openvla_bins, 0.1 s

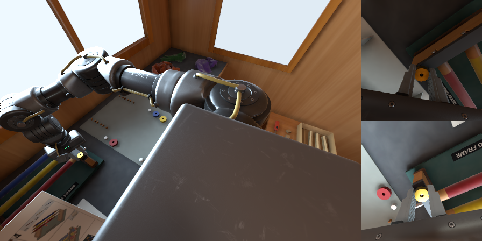R -434 150 609, 0 61 79, -67 59 -45, 23. L -599 387 428, 0 61 79, -23 -77 59, 23. Base. Head -64 53. Camera 705, 0 -61 -80

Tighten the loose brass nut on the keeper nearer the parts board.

128 128 128 128 128 128 81 128 128 128 128 128 128 81 128 128 128 128 128
